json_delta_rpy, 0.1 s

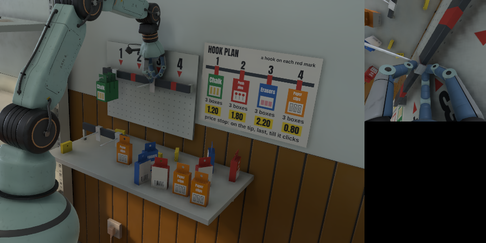R 578 30 305, 24 -1 -97, 97 0 24, 10, tips 0 -27 146, 6 4 145, -5 3 146. Base. Camera -575 -799 626, 81 48 -34, 53 -85 6

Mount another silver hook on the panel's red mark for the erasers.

{"arm": {"position": {"x": -1.7, "y": -0.3, "z": 0.4}, "rotation": {"roll": 0.0, "pitch": -1.0, "yaw": 0.0}, "grip": 0.04, "thumb": {"thumb_x": 0.0, "thumb_y": -4.9, "thumb_z": 2.0}, "index": {"index_x": 12.5, "index_y": 7.1, "index_z": 4.1}, "middle": {"middle_x": -12.5, "middle_y": 7.1, "middle_z": 4.5}}}
